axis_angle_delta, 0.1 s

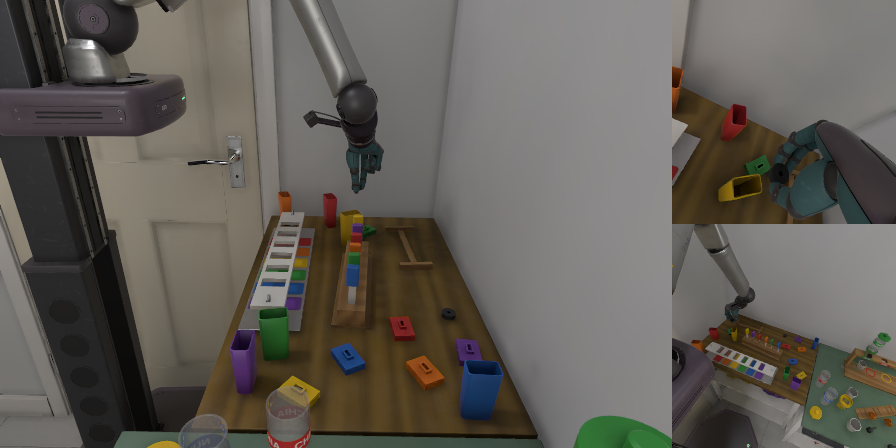R 533 109 154, 1 0 -100, 26 96 0, 17, tips 15 32 124, 24 64 125, 6 63 125, -10 41 57, -21 40 52. Camera 438 -843 493, 4 91 -42, 100 -4 1

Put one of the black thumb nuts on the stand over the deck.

position: -6.4 2.5 1.3; rotation: 0.00 0.04 1.00 17.5; gripper: 0.2; thumb: 0.1 1.8 -0.6; index: -0.2 -0.9 -0.3; middle: 0.0 -0.7 -0.3; ring: 0.0 0.0 0.0; little: 0.0 0.1 -0.1
